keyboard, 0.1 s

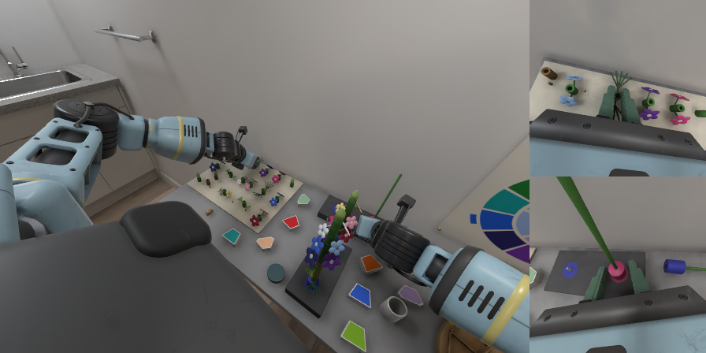R 310 485 339, 27 65 71, 94 0 -35, 38. L -40 495 627, 42 73 54, 79 0 -61, 13. Base. Head 44 42. Camera 520, 0 67 74, 100 0 0

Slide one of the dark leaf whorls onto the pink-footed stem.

R> a1 r3 s3 L> r5 x13
